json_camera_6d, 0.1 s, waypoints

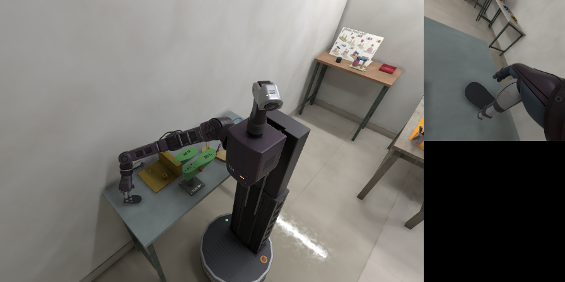R -426 280 1248, -2 74 67, 3 67 -74, 75, tips 13 -4 105, 20 83 105, 6 84 105, -9 34 55, -18 33 50. Base. Camera 1939, 2 -72 -70
{"arm": {"position": [-0.426, 0.280, 1.248], "rotation": [0.999, -0.008, 0.036, 0.032, 0.675, -0.737], "gripper": 0.075, "thumb": [0.013, -0.004, 0.105], "index": [0.020, 0.083, 0.105], "middle": [0.006, 0.084, 0.105], "ring": [-0.009, 0.034, 0.055], "little": [-0.018, 0.033, 0.050]}, "base": [0.000, 0.000, 0.000]}

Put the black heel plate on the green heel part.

{"arm": {"position": [-0.426, 0.285, 1.252], "rotation": [0.999, -0.001, 0.038, 0.028, 0.680, -0.733], "gripper": 0.071, "thumb": [0.013, -0.001, 0.105], "index": [0.020, 0.080, 0.105], "middle": [0.006, 0.080, 0.105], "ring": [-0.009, 0.034, 0.055], "little": [-0.017, 0.033, 0.050]}, "base": [0.000, 0.000, 0.001]}
